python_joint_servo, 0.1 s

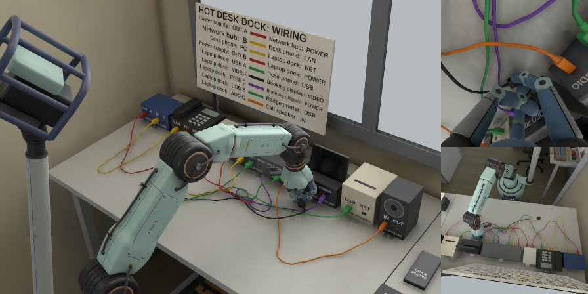R joints 15 26 72 6 60 -17, 604 -143 20, 14 0 -99, 99 0 14, 23, tips 0 28 102, 9 -4 144, -7 19 145. Torso joints 41. Base. Camera -504 -883 1179, 59 56 -58, 65 -76 -7
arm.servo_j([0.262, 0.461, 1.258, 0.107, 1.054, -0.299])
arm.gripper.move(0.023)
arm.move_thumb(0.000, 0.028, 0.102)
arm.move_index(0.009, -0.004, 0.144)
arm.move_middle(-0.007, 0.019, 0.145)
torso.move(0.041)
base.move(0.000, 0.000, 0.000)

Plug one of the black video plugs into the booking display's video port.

arm.servo_j([0.262, 0.462, 1.258, 0.106, 1.054, -0.300])
arm.gripper.move(0.037)
arm.move_index(0.020, 0.003, 0.143)
arm.move_middle(-0.020, 0.026, 0.144)
